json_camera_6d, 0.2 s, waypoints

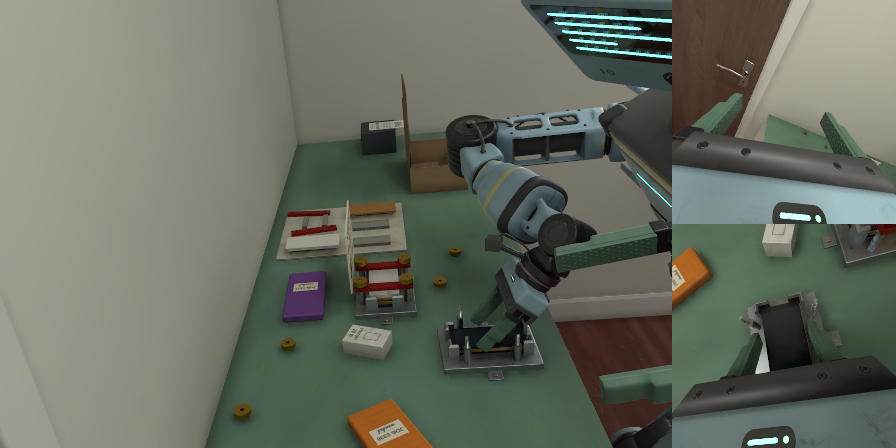R 245 178 1064, -55 74 38, 4 -43 90, 64. L 186 67 458, -95 22 21, 1 -66 75, 110. Base. Camera 1506, -11 -90 -43
{"right": {"position": [0.245, 0.178, 1.064], "rotation": [-0.831, -0.516, -0.208, 0.043, -0.432, 0.901], "gripper": 0.064}, "left": {"position": [0.186, 0.067, 0.458], "rotation": [-0.300, -0.719, -0.626, 0.015, -0.660, 0.751], "gripper": 0.110}, "base": [0.000, 0.000, 0.000]}

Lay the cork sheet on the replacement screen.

{"right": {"position": [0.240, 0.148, 1.062], "rotation": [-0.831, -0.516, -0.209, 0.043, -0.433, 0.900], "gripper": 0.070}, "left": {"position": [0.186, 0.067, 0.458], "rotation": [-0.300, -0.719, -0.627, 0.015, -0.660, 0.751], "gripper": 0.110}, "base": [0.000, 0.000, 0.000]}
